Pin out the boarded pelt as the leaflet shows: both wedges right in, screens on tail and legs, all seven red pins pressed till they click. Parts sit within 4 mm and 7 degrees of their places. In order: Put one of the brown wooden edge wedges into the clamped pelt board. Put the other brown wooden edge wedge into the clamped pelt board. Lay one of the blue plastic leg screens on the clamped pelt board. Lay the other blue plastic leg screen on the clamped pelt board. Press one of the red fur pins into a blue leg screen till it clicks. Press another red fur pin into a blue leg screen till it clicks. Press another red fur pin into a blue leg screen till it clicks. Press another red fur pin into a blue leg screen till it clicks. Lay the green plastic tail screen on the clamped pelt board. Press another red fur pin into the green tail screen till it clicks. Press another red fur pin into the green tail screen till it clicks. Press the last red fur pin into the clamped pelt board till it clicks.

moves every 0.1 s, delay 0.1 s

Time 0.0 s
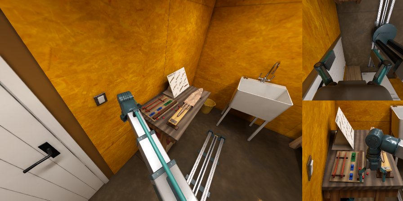C538 R466638358500600500576500435096e478588337

hold
B504500500
B514500500
B527500500
B541500501
B552500501
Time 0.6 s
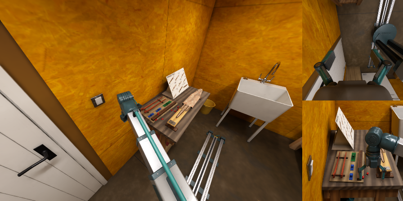C538 R465637359500600500575500434096e477587339

B559501501
B563501501
B564500501
B562500501
B556500500
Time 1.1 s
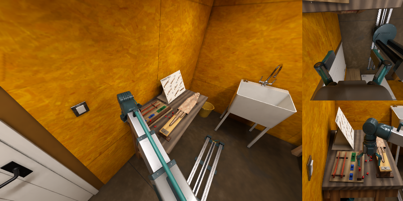C539 R469639361500600500575500434096e481589341

B547500500
B536500501
B523500501
B510500500
hold
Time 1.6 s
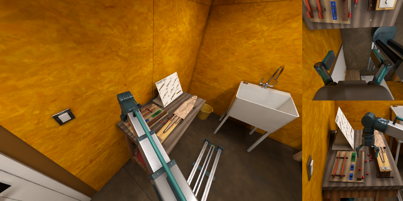C538 R465637356500600500575500434096e477587335

hold
hold
hold
hold
hold
R507500504500497500500
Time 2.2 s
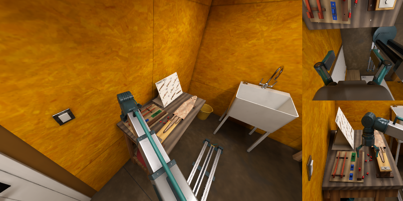C538 R467638357500600500576500435096e479588337

R515500509500492500500
R531501517500484500500
R546501525500476500500
R561502534500468500500
R572501540500463500500
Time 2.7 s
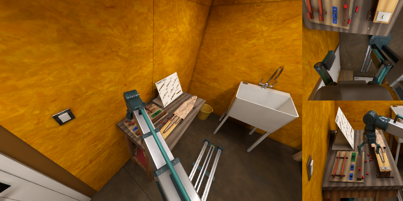C538 R479638364500600500589500454096e489588343

R579502544500460500500
R581501545500459500500
R576502542500460499500
R568501538501464499500
R553501529501472499500
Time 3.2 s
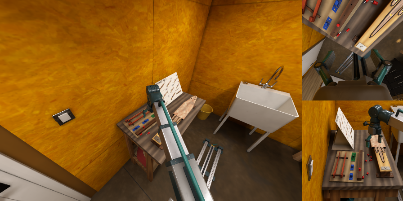C538 R506638379499600500600501503096e512587355

R538500521501480499500
R522500512500488499500
R511500506
hold
hold
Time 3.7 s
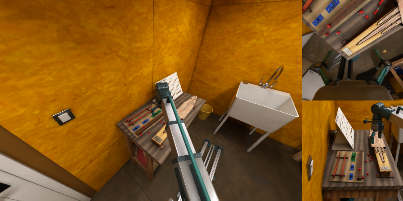C538 R516638384500600500598500521096e520587360

hold
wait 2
R495503501500503500460
R488506502500506500460
R475513505500511500460
R463519508500516500500
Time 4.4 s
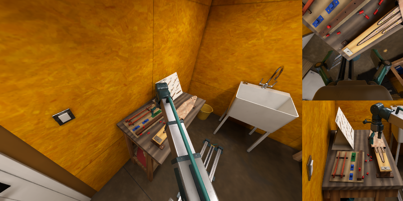C538 R514639385500600500599500516088e518589361

R449527511501522500460
R439532514501527500460
R432535515501530501463
R429537515500532501500
R428538515500533501500
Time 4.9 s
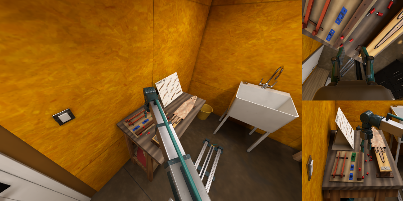C538 R493652392500600500599500483034e500600369

R427538515500533500500
R427538515500533500500
R428537515500532500500
R435534514500529501500
R444529512501526501500
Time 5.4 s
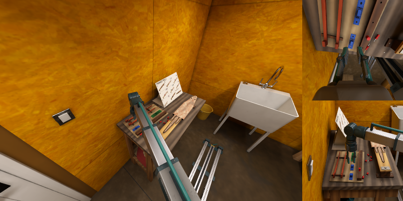C538 R465667398501600500582499443025e475612376

R457522509501520501500
R470515506501514501500
R483509503
R491505501
hold
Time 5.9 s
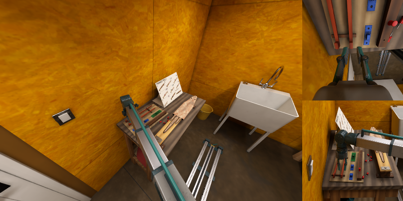C538 R453673400500600501570500429025e465617378

hold
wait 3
R500503501
R500507501
R499514501
R498520501499501500500
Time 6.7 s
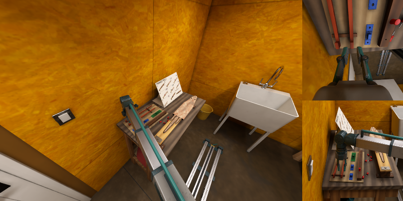C538 R452674400500600501570501429025e464619378

R497523501
R497524501
R498520500500500500500
R499514500
R500507500
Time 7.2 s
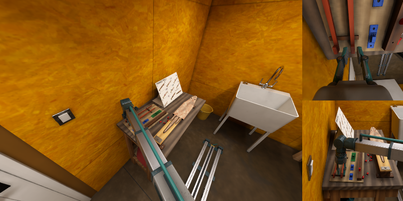C538 R450682399500600500568500427025e462625377

hold
hold
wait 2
R500500500500500500476
hold
hold
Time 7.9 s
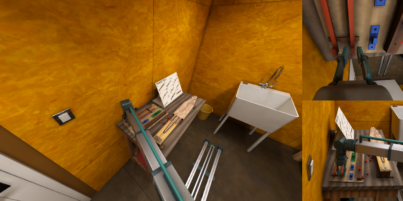C538 R450683399500600500568500427024e462626377

hold
hold
hold
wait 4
R500499500
R500496500
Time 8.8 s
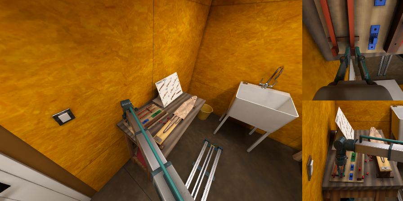C538 R450683399500600500568500427011e462626377

R500491500
R500485500
R503479498
R508474493
R517471485
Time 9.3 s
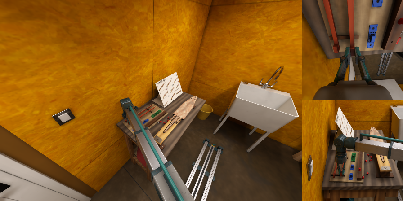C538 R450678399500600500568500427011e462623377

R528470475500499500500
R540472464500498500500
R551476454
R559482447500497500500
R563488443
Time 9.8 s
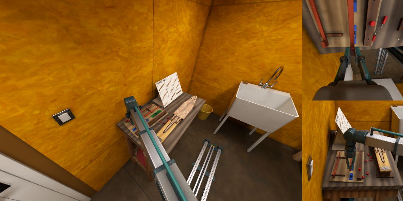C538 R466667385499600500570501428011e477612362

R565493441499497499500
R566497441499497499500
R566499441
R567500440500497500500
R566501441
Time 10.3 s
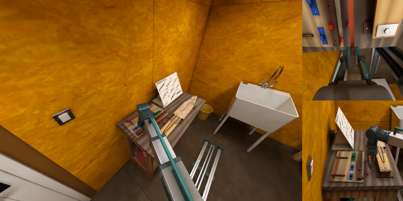C538 R491665362499600500572500431011e500611339

R564502442500497500500
R558506448
R548512457499498499500
R536517469
R522520482
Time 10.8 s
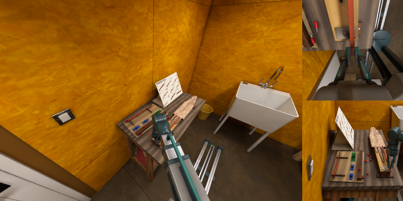C538 R515669345499600500576500435011e522615321

R511518492
R504514498
R501509501
hold
hold
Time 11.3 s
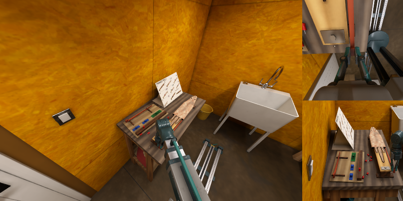C538 R518674343500600499576500435011e524620319

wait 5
R500500501
R502500503
R503500505
R505500506
R505500506
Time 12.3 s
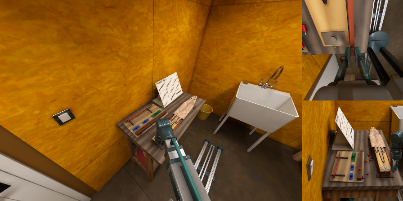C538 R518675344500600499576500435011e525620321

R505500506
R505500506
R505500506
R505499505
R504499504
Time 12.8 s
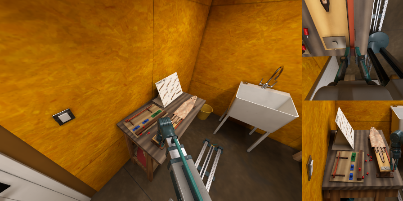C538 R518673344500600499575500433011e523618320

hold
R501500501
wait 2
R503500503
R506500507
R513500515
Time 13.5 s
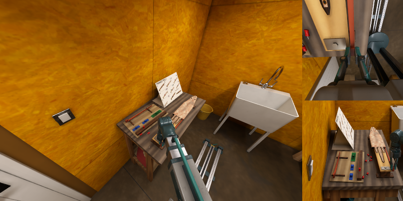C538 R519673345500600499575500433011e524618321

R519500523
R525501530
R530501536
R533501539
R535501540501500499500
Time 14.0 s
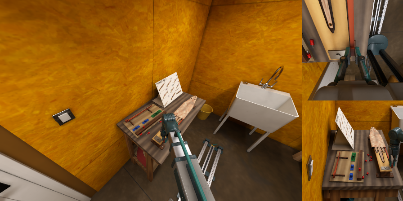C538 R528675356499600499576500435011e532620332

R535501540
R535501540
R535501541
R535501541
R533501538
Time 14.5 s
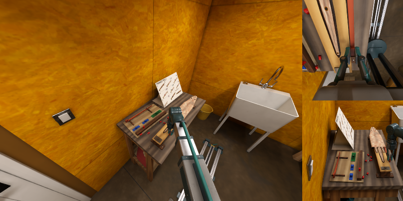C538 R542675372500600499576500435011e543620347

R531501535
R527501531
R524501528
R520501524
R516501519
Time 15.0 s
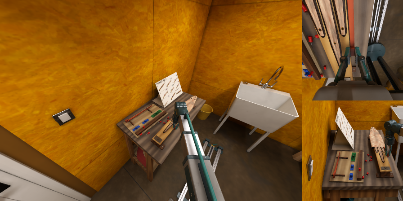C538 R553674383500600500575500433011e552619359

R512500514
R509500510501500500500
hold
hold
hold
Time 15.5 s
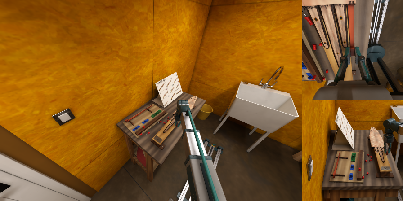C538 R557675388500600500575500433011e555619363

hold
R500500500500500500510
R500500500500500500507
hold
hold
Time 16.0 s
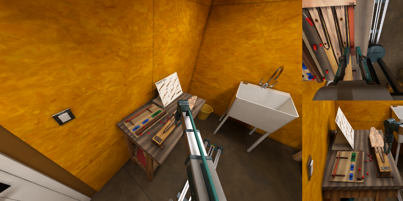C538 R557675388500600500575500433018e555619363

R500499500
R500497500
R500493500
R499486502499499500500
R498480505499496500500
R493476514497490500500
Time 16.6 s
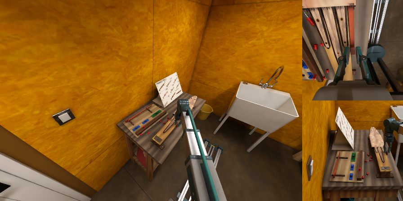C538 R557672388500600500575500434018e555616363

R488476525494483500500
R481482540490474501500
R477491553487467502500
R474505559486463504500
R473519559486463505500
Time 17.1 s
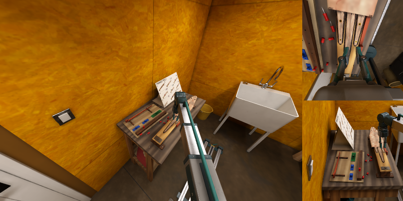C538 R552666404500599490592495460018e551612389

R476532551488468506500
R481539542490474506500
R486536529493481505500
R491529519496487503500
R495518510
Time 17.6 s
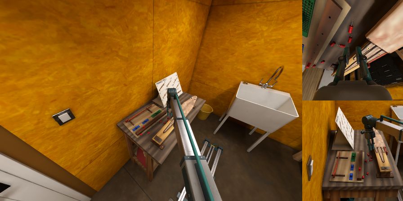C538 R543677419500597475600499496018e543623408

hold
hold
hold
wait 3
R500502500500500500512
R500503499
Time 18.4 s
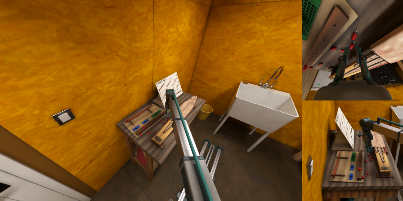C538 R543680420500597475600500500018e543625410

R499506498
R499509496500501500500
R498513495
R498516494
R499517494
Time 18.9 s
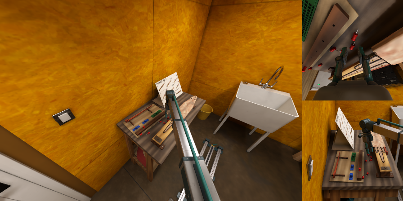C538 R543684422501597474600500501030e543630412

R499517494
R500516495
R500515496
R500512497
R500509498
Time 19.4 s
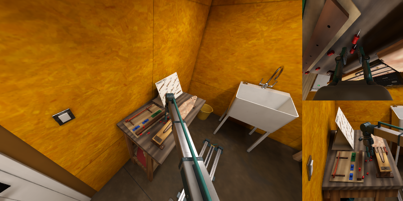C538 R543691420500597474600500501030e543635410

hold
hold
hold
hold
R500500500500500500470
hold
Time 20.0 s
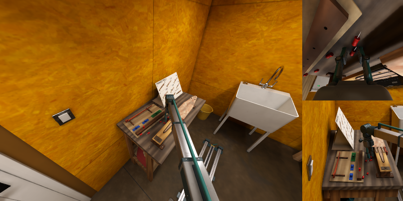C538 R542691417500597474600500499030e542635406

hold
hold
hold
hold
hold
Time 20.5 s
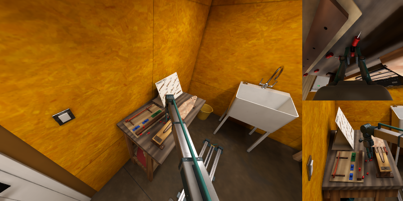C538 R542691417500597474600500499013e542635406

hold
R500497500
R500494501
R500488503
R499484504500501500500
R497480503500503500500
R493478500500506500500
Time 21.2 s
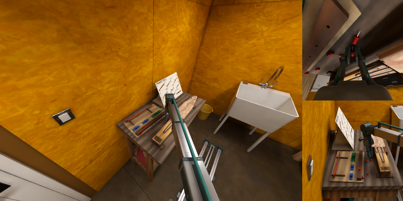C538 R542688418500597475600500499013e542631407

R485482491501513500500
R476487481501520500500
R465497467501530500500
R456504457501538500500
R454509454500540501500
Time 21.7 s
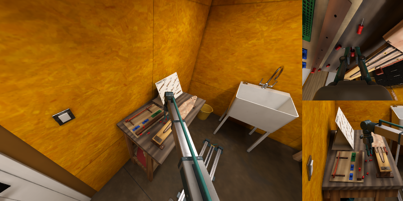C538 R534682412494597476597500475013e537627398

R457512456499538501500
R465514465499530501500
R475515475499522501500
R485515485499514501500
R493514493
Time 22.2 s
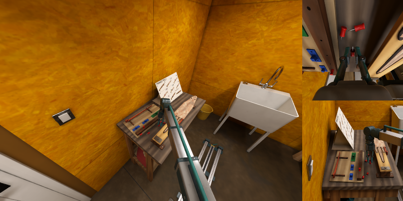C538 R520688400485597480579500438013e532633386

R497511497
R499508499
hold
hold
hold
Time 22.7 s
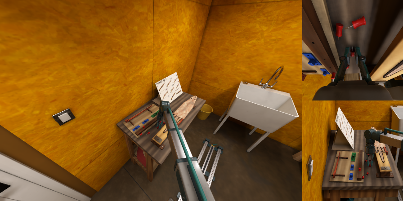C538 R518691396483597481575500433013e530635382

hold
R500500500500500500510
R500500500500500500508
hold
hold
R500498500
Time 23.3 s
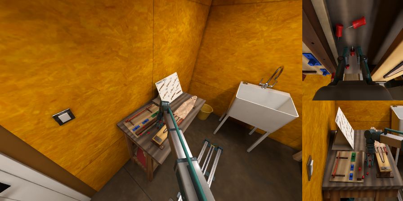C538 R518691396483597481575500433021e530635382

R500496500
R497490501
R492483501501500499500
R482475503
R469469504502501498500
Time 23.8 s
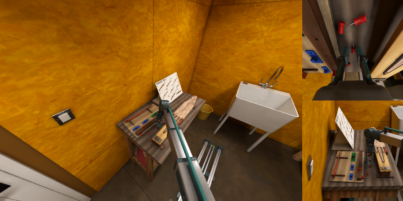C538 R516687397483597482575500434021e528631382

R454466507503502497500
R439465509504502496500
R428470511505502495500
R420476512506502494500
R416485512506503494500
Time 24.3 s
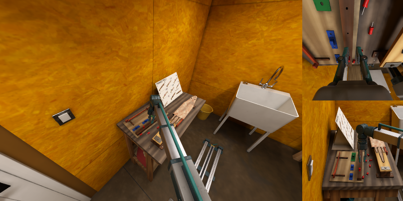C538 R494675403489598487574499433021e507620386

R414492512506503494500
R413496512506503495500
R412499513506503495500
R416500512506503495500
R423500511506503496500
